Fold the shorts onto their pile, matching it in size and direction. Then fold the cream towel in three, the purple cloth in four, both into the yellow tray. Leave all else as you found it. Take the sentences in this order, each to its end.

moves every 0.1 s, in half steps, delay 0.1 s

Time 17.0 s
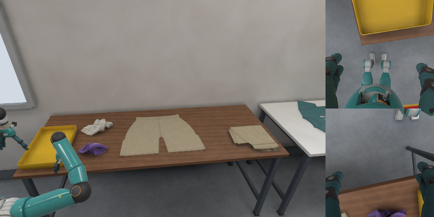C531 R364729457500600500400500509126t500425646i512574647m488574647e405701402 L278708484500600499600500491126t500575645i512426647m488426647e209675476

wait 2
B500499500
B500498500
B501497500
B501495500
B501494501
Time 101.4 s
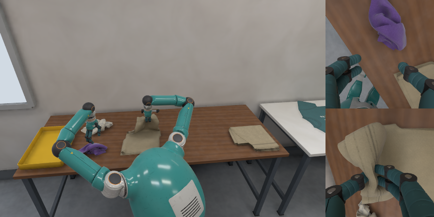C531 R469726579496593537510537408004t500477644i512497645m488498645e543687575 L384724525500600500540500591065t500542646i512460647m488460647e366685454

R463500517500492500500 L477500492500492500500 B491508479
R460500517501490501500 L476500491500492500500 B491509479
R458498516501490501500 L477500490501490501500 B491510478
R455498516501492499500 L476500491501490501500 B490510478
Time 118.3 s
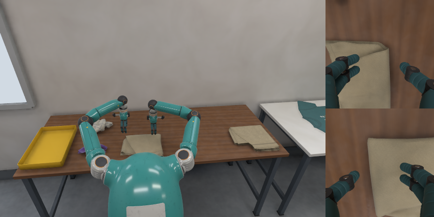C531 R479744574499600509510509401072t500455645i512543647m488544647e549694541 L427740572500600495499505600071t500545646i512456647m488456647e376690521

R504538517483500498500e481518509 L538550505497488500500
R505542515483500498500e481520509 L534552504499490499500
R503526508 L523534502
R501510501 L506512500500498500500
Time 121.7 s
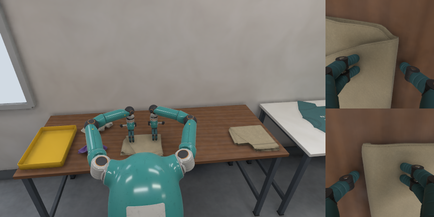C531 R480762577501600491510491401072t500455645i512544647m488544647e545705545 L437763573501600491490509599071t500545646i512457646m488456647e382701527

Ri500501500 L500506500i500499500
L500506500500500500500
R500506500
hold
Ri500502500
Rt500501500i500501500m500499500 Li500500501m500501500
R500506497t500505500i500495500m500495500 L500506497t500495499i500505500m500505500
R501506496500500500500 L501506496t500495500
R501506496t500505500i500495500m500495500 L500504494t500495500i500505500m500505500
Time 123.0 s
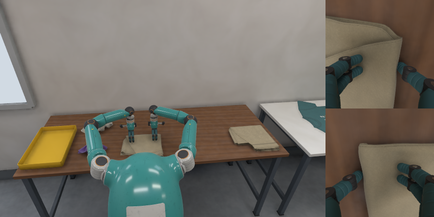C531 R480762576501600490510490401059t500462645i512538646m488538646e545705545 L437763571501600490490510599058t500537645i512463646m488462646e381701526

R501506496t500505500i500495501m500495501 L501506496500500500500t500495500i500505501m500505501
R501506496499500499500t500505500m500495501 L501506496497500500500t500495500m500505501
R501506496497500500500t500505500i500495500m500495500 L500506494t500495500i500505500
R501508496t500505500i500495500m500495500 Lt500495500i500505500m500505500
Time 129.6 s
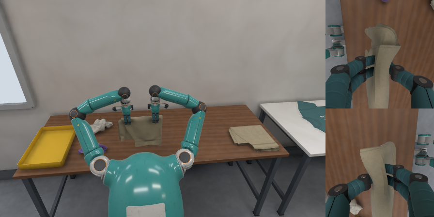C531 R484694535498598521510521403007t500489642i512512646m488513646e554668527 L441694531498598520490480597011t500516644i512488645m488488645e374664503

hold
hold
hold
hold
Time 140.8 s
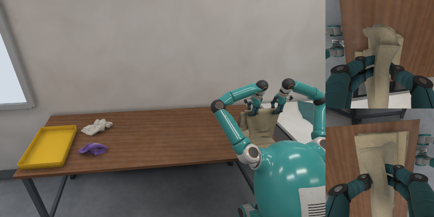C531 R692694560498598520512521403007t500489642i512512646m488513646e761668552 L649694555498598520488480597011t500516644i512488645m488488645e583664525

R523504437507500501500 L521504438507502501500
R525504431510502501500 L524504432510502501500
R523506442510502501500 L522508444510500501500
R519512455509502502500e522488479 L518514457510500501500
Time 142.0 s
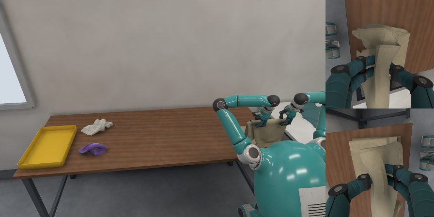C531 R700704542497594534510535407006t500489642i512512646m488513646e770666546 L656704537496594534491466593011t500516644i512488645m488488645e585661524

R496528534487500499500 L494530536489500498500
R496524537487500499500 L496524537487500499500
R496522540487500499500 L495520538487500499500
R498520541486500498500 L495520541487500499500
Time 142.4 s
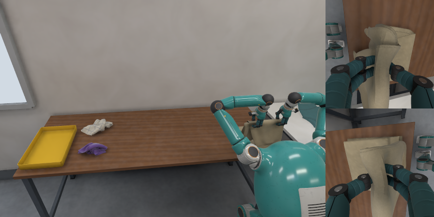C531 R699710549497597525510525404006t500489642i512512646m488513646e771672550 L655710545497597525490475596011t500516644i512488645m488488645e583667529

R495520541486500498500e502520513 L495520541486500498500
R496520540487500499500 L495520538486500498500e498518511
R496522537487500499500 L496520537489500498500e499510507
R497524536489500498500 L496520537490500499500e500510508
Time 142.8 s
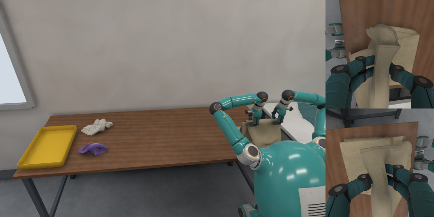C531 R698715558498599514510515402006t500489642i512512646m488513646e771677553 L654715553499599514490486598011t500516644i512488645m488488645e583672533

R497524536490500499500t500518491 L494524536490500499500
R497524536490500499500 L494526536489500498500
R497526536490500499500 L496526534489500498500
R497528536489500498500 L496528534489500500500
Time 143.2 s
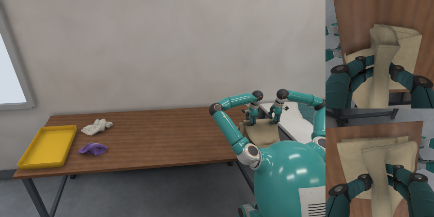C531 R697720565500600506511506401006t500490642i512512646m488513646e770681557 L653720561500600506490494599011t500516644i512488645m488488646e583676535

R496528534489502498500m500480491 L496528534490500499500
R497530533490502499500 L496528534489500498500
R497530533490500499500 L496528531489500498500
R497530533489500500500t500518491 L496530531490500499500
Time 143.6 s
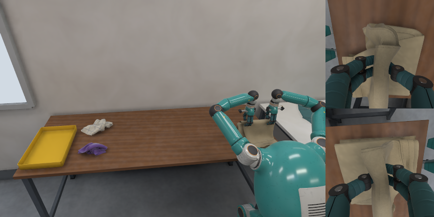C531 R696727573501600497510497401006t500490642i512512646m488513647e768686560 L653727568501600497490503599011t500516644i512488646m488488646e585681539

R498528528490500499500 L496530529490498499500
R499518518 L498518517
R500506506 L497504506
R501500499500500500500 L499498499500500500500
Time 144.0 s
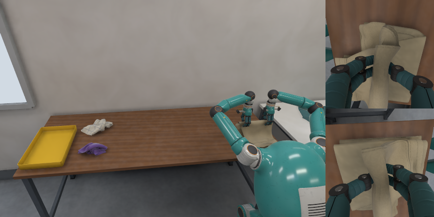C531 R696732578501600492510492401006t500490642i512512646m488514647e766690562 L652732573501600491489509599011t500516644i512488646m488488646e587685543

hold
hold
hold
R499508510494500500500 L498508511496500499500
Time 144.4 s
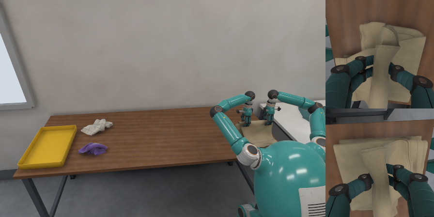C531 R696732578501600492510491401006t500490642i512512646m488514647e766690562 L652732573501600491490509599011t500516644i512488646m488488646e587685543

R498518523490500499500e489506506 L497518524490500499500
R498524528489500498500 L496526529489500500500
R497522527490500499500 L497524527490500499500
R498524526490500499500 L497524524490500499500
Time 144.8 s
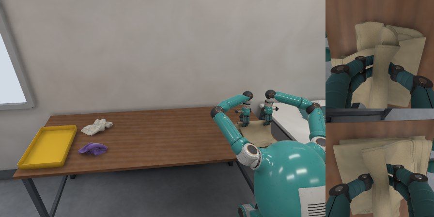C531 R695736582502599485510485402006t500490642i512512646m488514647e763692564 L652736578501599485490515598011t500516644i512488646m488488646e589688545

R498526526490500499500 L497526524490500499500
R500528524489502500500 L497526524490500499500
R498526523490502499500i500480490 L497526524487500499500
R499526521490500499500 L497526521489500498500
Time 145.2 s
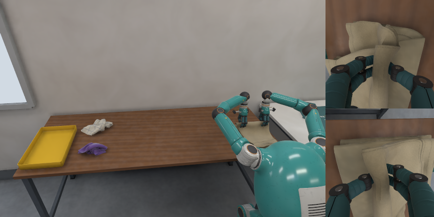C531 R695741587502597477510477403006t500490642i512512646m488514647e760696566 L651741583502597477490523597011t500516644i512488646m488488646e593692548

R499528521489500498500 L497528521490500499500
R499528521489500498500 L497530521489500500500
R498530520487500499500 L498528520487500499500
R499530518487500499500 L497530519489500498500
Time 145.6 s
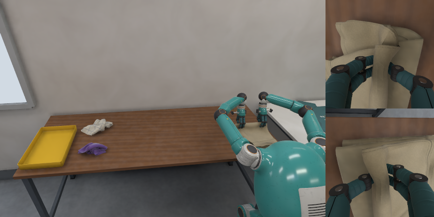C531 R694747592503595469510468406005t500490642i512512646m488514647e755700568 L651747587503595469490532594011t500516644i512488646m488488646e597697551

R499528516490500499500 L496528516490500499500
R499518510494500497500 L498518511493500499500
R502508504499500499500
hold
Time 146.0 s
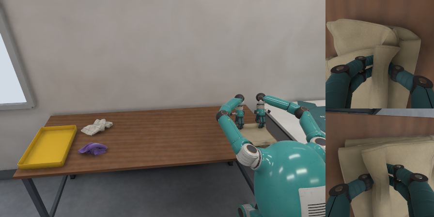C531 R694751594504593462510462408005t500491641i512513647m488514647e751704570 L651752590504593462491538592011t500516644i512488646m488488646e602702553

hold
R502506504t500514494i500483492m500482492 Lt500480491i500516493m500515493
Rt500501500i500496497m500495497 L499502501t500493497i500503498m500503498
R502504504t500485503i500511499m500510499 L499502504501500501500t500509501i500489501m500489501
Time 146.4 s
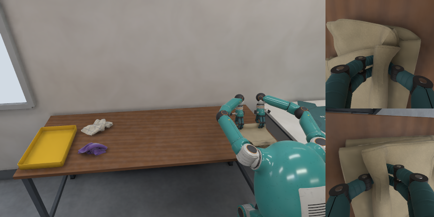C531 R694751595503593463510462408006t500490642i512513647m488514647e751704570 L651752590504593462491538592011t500516644i512487646m488487646e602702553

R502504504t500480504i500515500m500514500 Lt500514502i500484501m500485501
Rt500481502i500516500m500515500 L500500503t500514501i500485500m500485500
R499500501t500486501i500510501 Lt500511501
R500500503t500496500i500503500m500503500 L500498503t500504500i500497500m500497500
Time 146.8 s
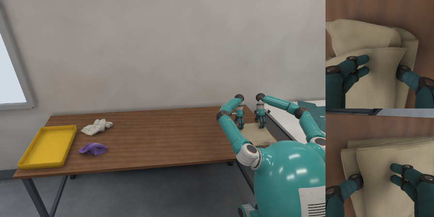C531 R694752595504593463510462408041t500470645i512528646m488528646e751705570 L650752591504593463491537592041t500530646i512472646m488472647e603702553

R499500504t500501500 Lt500499500
R499500504t500506499i500497499m500497499 L500500503t500496499i500502500m500502500
Rt500512497i500492498m500492498 L500500503t500491498i500506499m500506499
Rt500516496i500488498m500488498 Lt500488497i500509498m500509498
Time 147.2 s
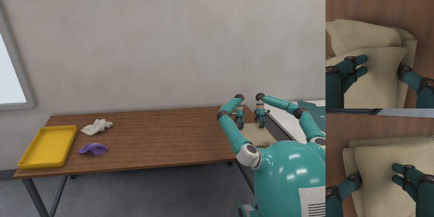C531 R694752596504593463510462408041t500470645i512528646m488528646e750705570 L650752591504593463491537592042t500530645i512471646m488471647e603702554

Rt500510498i500491499m500491499 Lt500492499i500507499m500507499
Rt500504500
R501500501t500500501i500498500m500497500 Lt500500501
R500500503t500498502i500500501m500499501 L500500503t500501501i500500501m500500501
R499500518503500500500t500498501m500500501e487494502 L498500517504500501500
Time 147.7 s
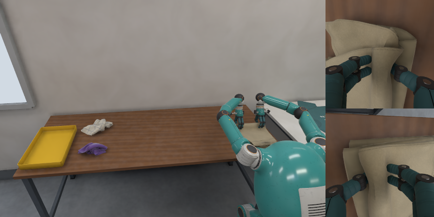C531 R694752596504593463510463408023t500480643i512520645m488520645e750705570 L650752591504593463491537592026t500522644i512478645m488478645e603702554

R496498537508500500500e477490501 L496498534507500501500
R495496544510500501500e473490503 L495498544509500502500
R495498541510500501500 L496498543510500501500
R496498537510500501500t500499500 L496496537510500501500
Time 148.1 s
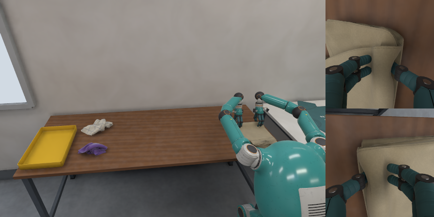C531 R693751603503594467510467406026t500478645i512520646m488521646e746703571 L650751598503594467490533594028t500523645i512478646m488478646e608701554

R496494531510500501500i500500501 L497494533510500501500t500501500
R497492527510500501500t500496501i500505501m500504501 L497494527511500502500
R497492521511500502500t500493501i500510500m500508500 L497494521511500502500t500504500i500497500m500497500
R498490514510500501500i500510499 L498492514510500501500t500507500i500493500m500493500
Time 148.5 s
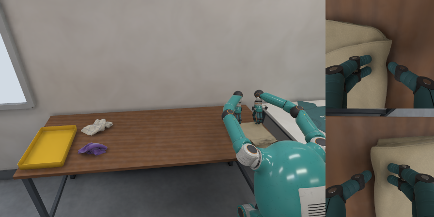C531 R693751610503596473510473404029t500476645i512523647m488521646e742703571 L649751605502597474490526596028t500523645i512478646m488478646e612701555

R500494506506500500500t500496500i500505500m500505500 L499494507
R500498500503500500500i500501500
Ri500498500
hold
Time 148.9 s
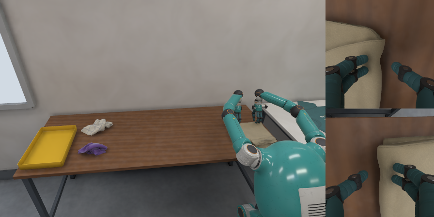C531 R693749612502598478510478403042t500470645i512531647m488529647e743701571 L649749607502598478490522597041t500530645i512472646m488472646e612700555

R500492500503500500500t500496500i500503500m500504500 L499492499503500500500t500504500i500496500m500496500
R504462498511500502500 L496462496513500501500
R507434495520500502500 L493434493520500502500
R511428491523500502500t500498500 L488428489523500502500
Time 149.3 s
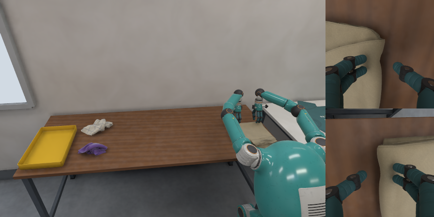C531 R693746612502598482510482402047t500468645i512532647m488531647e745700570 L648746607501598482490518598047t500533645i512469646m488469646e609697554

R512434490520500502500 L484434488520500502500
R516442485516500504500e536462484 L479442481516500501500
R520446478511500502500 L473448473513500501500
R527450468513500501500 L467450462513500501500
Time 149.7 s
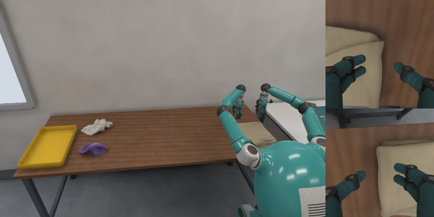C531 R696732610500600497510497401050t500466645i512533647m488532647e753691567 L645732605500600497490503599049t500534645i512468646m488468646e599688549

R528454461513500501500 L461454454511500502500
R531458455511500502500 L457458444511500502500
R536464449510500501500 L453464438510500501500
R540470442510500501500 L447470430510500501500
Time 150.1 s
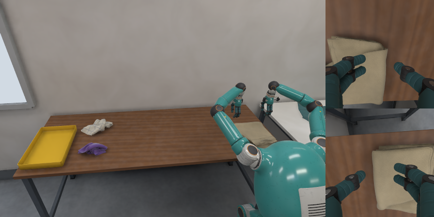C531 R702722602499600507510507401050t500466645i512533647m488532647e764686562 L637722595499600507490493599049t500534645i512467646m488468646e586683541

R537476442510500501500 L449478431510500501500
R524486465 L468488457
hold
R500502503 L500502503
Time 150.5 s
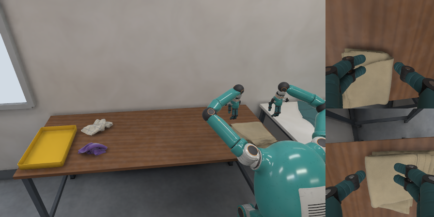C531 R709716591498599514510514402050t500466645i512533647m488533647e775685556 L627716582499599515490485598049t500534645i512467646m488468646e572681530

hold
hold
hold
hold
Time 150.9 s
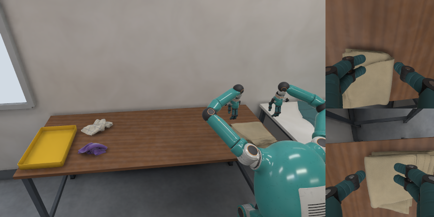C531 R709716591499599514510514401050t500466645i512533647m488533647e775685556 L627717582499599514490486599049t500534645i512467646m488468646e572681530

B500501500
B500503500
B500504500
B500505500
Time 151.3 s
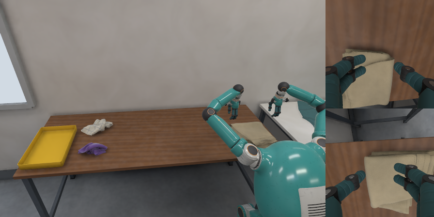C531 R708717591498599513510513401050t500466645i512533647m488533647e774685556 L627717583499599514490486599049t500534645i512467646m488468646e571681530

B500506500
B501507500
B501509500
B501510500
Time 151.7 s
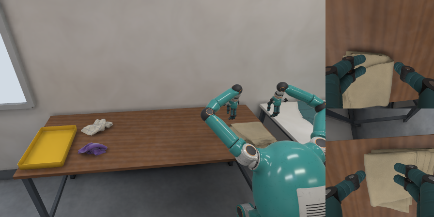C531 R706716591498599513510513401050t500466645i512533647m488533647e771685555 L624717582499599514490486599049t500534645i512467646m488468646e569681530

B500511500
B500512500
B500514499
B501515499
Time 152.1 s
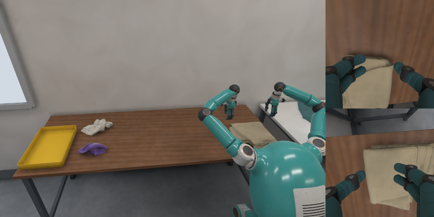C531 R701717590498599513510513401050t500466645i512533647m488533647e767685555 L619717582499599514490486599049t500534645i512467646m488468646e564681529

B501516500
B501517500
B501518500
B501519500
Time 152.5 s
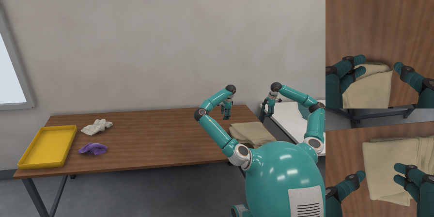C531 R693717590498599513510513401050t500466645i512533647m488533647e758685554 L612717581499599514490486599049t500534645i512467646m488468646e555681529

B501520500
B501522499
B501523499
B501523500
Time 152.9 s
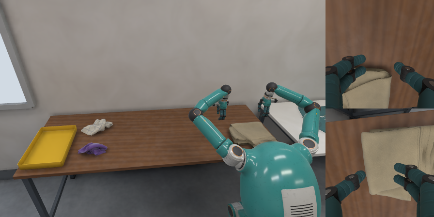C531 R686717589498599513510513401050t500466645i512533647m488533647e751685554 L604717581499599514490486599049t500534645i512467646m488468646e549681528

B501524500
B501525500
B501526500
B501527500
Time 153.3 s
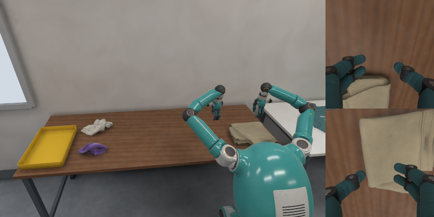C531 R675717588499599513510513401050t500466645i512533647m488533647e741685553 L593717580499599514490486599049t500534645i512467646m488468646e538681527

B501529499
B501529499
B501530500
B501531500
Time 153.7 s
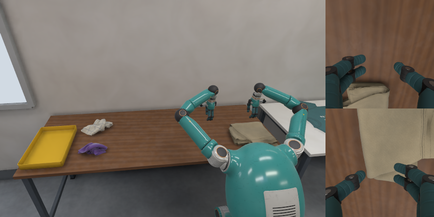C531 R663717587499599513509513401050t500466645i512533647m488533647e729685551 L581717579499599514490486599049t500534645i512467646m488468646e526681527

B502532499
B502532499
B502533500
B501534500
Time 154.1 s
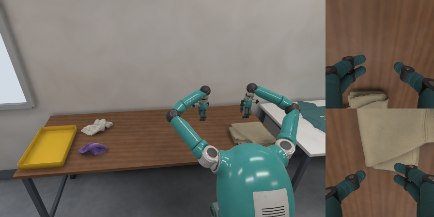C531 R649716586499599513509513401050t500466645i512533647m488533647e715685550 L567717578499599514491486599049t500534645i512467646m488468646e512681526

B501535500
B501536499
B502536499
B502536499
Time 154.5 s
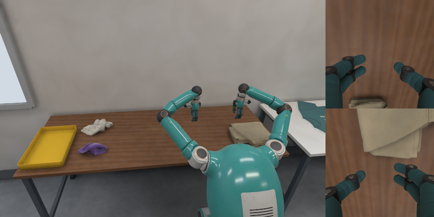C531 R634716584499599513509513401050t500466645i512533647m488533647e700685549 L552717577499599514491486599049t500534645i512467646m488468646e497681524

B502537500
B501537500
B501539500
B502539499
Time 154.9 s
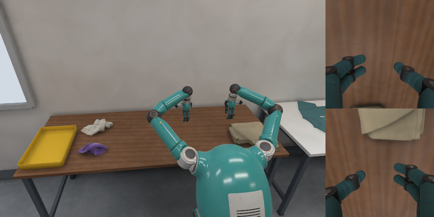C531 R619717583499599513509513401050t500466645i512533647m488533647e684685547 L537717576499599514491486599049t500534645i512467646m488468646e481681523

B502539499
B502539499
B502540500
B502540500
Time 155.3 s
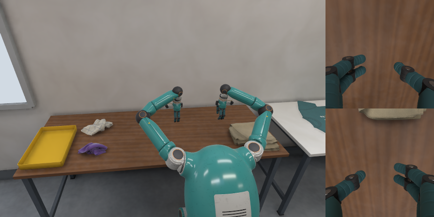C531 R602717582499599513509513401050t500466645i512533647m488533647e667685546 L520717574499599514491486599049t500534645i512467646m488468646e464681522

B502541500
B502541499
B501541499
B501541499
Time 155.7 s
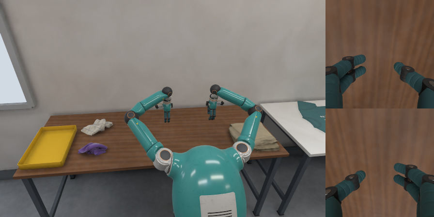C531 R584717581499599513509513401050t500466645i512533647m488533647e649685545 L502717573499599514491486599049t500534645i512467646m488468646e447681521

B502541500
B502541500
B502541499
B502542499
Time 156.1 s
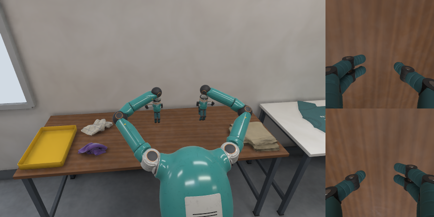C531 R566717579499599513509513401050t500466645i512533647m488533647e632685543 L484717572499599514491486599049t500534645i512467646m488468646e429681520

B502542500
B502542500
B502541499
B502541499
